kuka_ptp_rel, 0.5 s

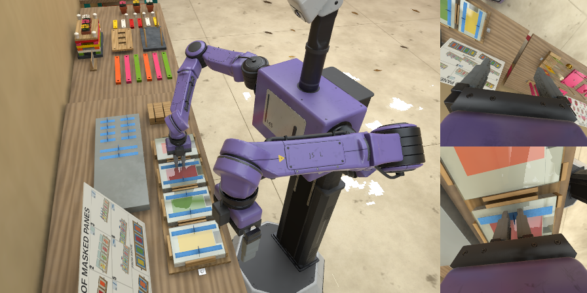R joints 74 75 81 125 -83 -86 5, 380 -284 16, 0 0 -100, -96 28 0, 17. L joints 155 35 30 76 -3 -117 54, 520 334 424, 0 0 -100, 0 100 0, 94. Torso joints 806. Base. Camera 765 673 1054, -38 -63 -68, -87 49 2

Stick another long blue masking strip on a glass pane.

R: PTP_REL {A1 2.96, A2 1.36, A3 1.05, A4 1.16, A5 4.35, A6 -3.42, A7 0.16}
R: GRIP(17.5)
